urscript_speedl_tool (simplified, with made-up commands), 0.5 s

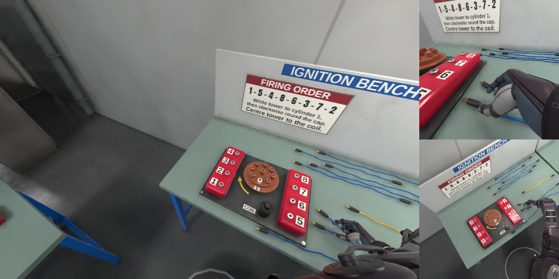R 494 700 192, -58 74 33, 48 0 87, 16, tips 12 19 105, 13 60 105, 5 36 63, -9 34 56, -18 33 50. Base. Camera 1568, 0 71 70, 100 0 0

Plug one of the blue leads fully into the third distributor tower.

speedl(in_tool([-0.003, 0.001, 0.082, -0.01, 0.00, 0.01]), a=5)
rq_move(255)
set_thumb([0.001, 0.016, -0.003])
set_index([0.002, -0.018, -0.003])
set_middle([0.000, 0.000, -0.005])
set_ring([0.000, -0.001, -0.004])
set_little([0.001, 0.000, -0.002])
set_base([0.000, 0.000, 0.000])
